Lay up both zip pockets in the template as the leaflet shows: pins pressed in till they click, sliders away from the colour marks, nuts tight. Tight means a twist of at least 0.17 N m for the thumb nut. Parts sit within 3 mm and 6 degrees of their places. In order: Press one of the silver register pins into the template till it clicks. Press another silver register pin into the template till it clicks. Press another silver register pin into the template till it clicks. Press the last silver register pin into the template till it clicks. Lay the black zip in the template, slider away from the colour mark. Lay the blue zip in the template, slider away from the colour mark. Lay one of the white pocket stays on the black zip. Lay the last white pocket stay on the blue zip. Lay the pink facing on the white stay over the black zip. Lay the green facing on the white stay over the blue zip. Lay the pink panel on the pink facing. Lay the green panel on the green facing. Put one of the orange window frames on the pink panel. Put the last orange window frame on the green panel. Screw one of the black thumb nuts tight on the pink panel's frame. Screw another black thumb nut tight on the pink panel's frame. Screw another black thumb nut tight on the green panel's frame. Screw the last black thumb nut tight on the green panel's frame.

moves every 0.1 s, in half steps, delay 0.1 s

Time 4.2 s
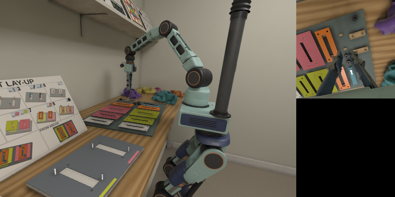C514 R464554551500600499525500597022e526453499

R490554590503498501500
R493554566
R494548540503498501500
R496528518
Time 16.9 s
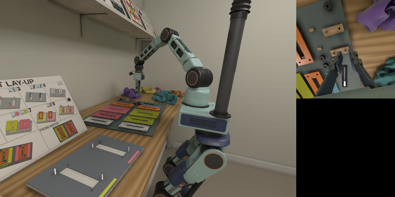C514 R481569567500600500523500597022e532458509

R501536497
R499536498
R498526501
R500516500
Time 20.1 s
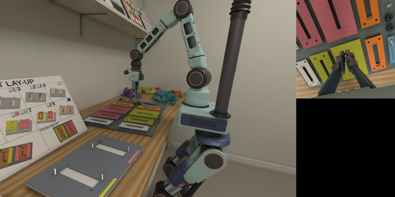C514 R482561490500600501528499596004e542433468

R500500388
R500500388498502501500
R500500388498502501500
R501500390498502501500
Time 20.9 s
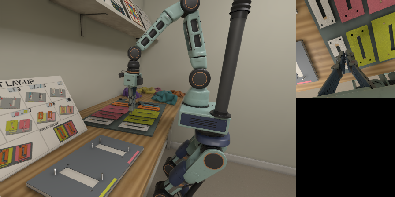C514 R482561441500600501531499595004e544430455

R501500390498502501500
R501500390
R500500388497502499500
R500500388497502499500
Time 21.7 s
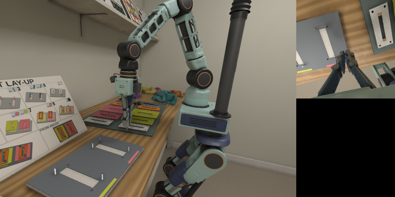C514 R482561392500600501534499594004e531436440

R501520396498502501500
R499540410498502501500e454538452
R500554443498502501500
R501558477496502501500
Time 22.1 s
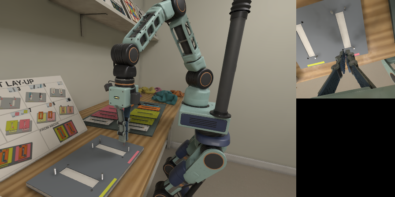C514 R482567371500600501536499593004e522443429

R500536494496502501500
hold
hold
hold
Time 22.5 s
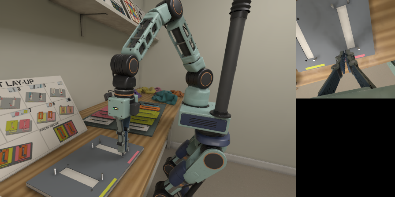C514 R482573369500600500537500593004e518447425

hold
R498506501
R499510503
R499510503
R500508500
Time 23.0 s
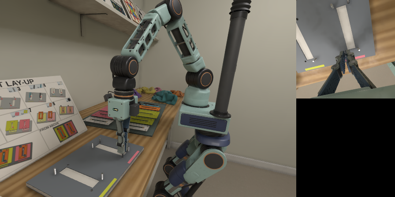C514 R482575369500600500537500593004e518447425

R500508500
R500506500
hold
hold
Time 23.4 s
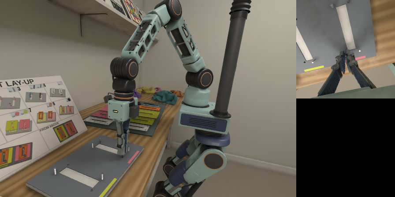C514 R482576369500600500537500593004e517448425

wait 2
R500510500
R500516500
R500518500
R500520500
R500518500
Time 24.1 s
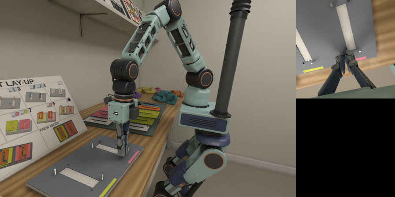C514 R482578369500600500537500593004e516448424

hold
hold
R500508500500500500516
R500504500
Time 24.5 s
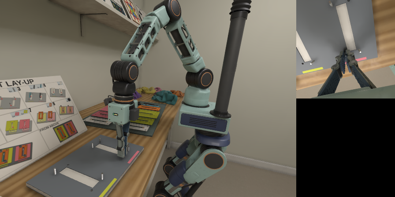C514 R482578369500600500537500593005e516449423

R500498500
R500490500
R500480500
R499464504
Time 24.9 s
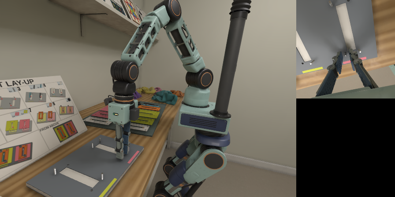C514 R482578369500600500537500593022e516449424

R496446520
R493438542502498499500
R491458573
R488484597500498500500
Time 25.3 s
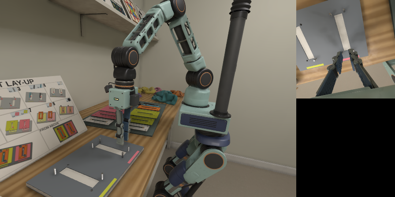C514 R481566376499600500536500593022e522443429

R486498608
R486500610499498498500
R486502610502496499500
R484500611
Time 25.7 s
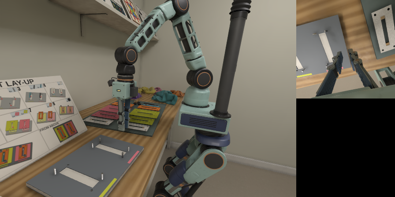C514 R478565400500600499534501594022e527437441

R486500610502498499500
R486500610502498499500
R486500610502498499500
R486500608
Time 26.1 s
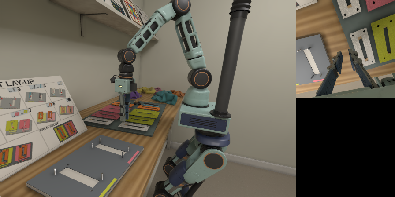C514 R475565424500600499533501595022e531435450

R486502610502498499500
R486500608
R488500608503498501500
R488500609503496501500e502504544
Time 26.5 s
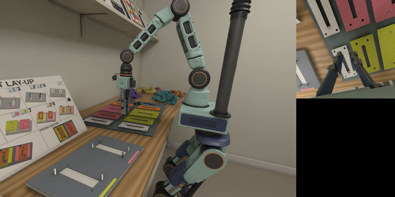C514 R472565448500600499531500595022e533434458

R486500610e498508545
R487500612
R486500608500498500500
R488500609
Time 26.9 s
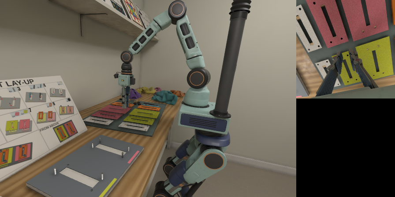C514 R470565472500600499529500596022e534435468

R488502609502498499500
R488500609
R486500608503498501500
R487500612
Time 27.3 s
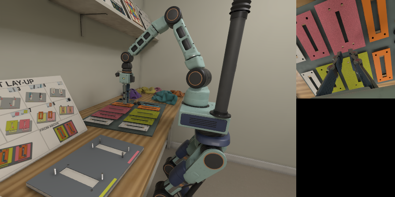C514 R467565496500600499528501596022e531439478

R488502609503498501500
R488500608
R488500609500498500500
R488502609500498500500
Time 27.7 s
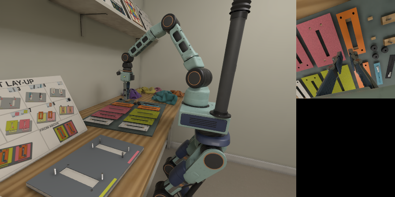C514 R464565520500600500526500597022e529445488

R488502609503498501500
R488500609503498501500
R488500609
R488504603503498501500
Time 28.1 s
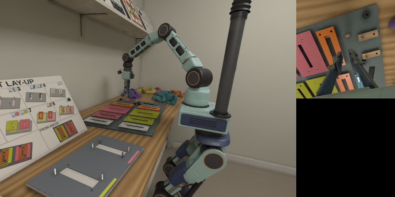C514 R461565545500600499524501597022e526455500

R491514581
R494522553501498502500
R496516527
hold
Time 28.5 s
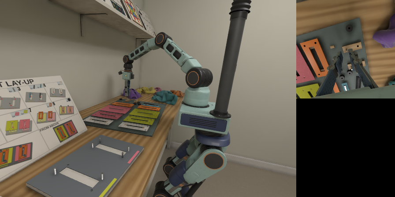C514 R459569561500600499523501597022e523466510

hold
R499500498502500499500
hold
R500504500
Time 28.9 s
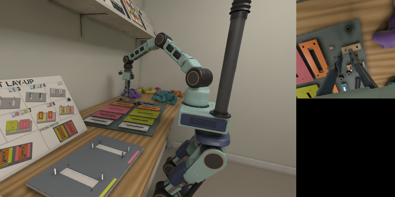C514 R459569561500600500523500597022e523466510

R500518500e503508509
R500536500
R503536501
R499526498
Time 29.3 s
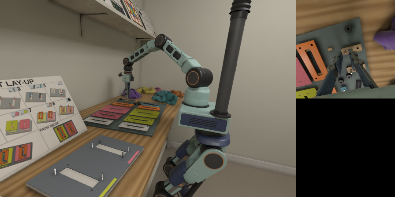C514 R459574561500600500523500597022e523468511

R499516498
R500510500
hold
hold
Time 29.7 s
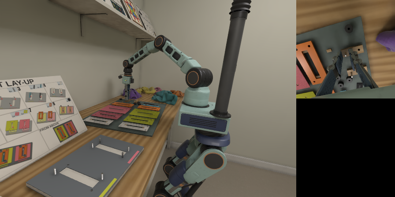C514 R459577561500600500523500597022e522470512

R500500500500500500478
hold
hold
hold
hold
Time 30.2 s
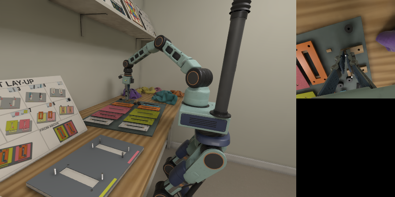C514 R459577561500600500523500597006e522470512

hold
hold
hold
R500484500
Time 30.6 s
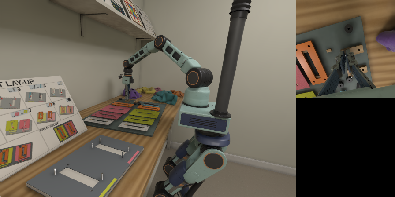C514 R459577561500600500523500597004e522470512

R499466498
R498442488
R497430472
R494442439500502500500
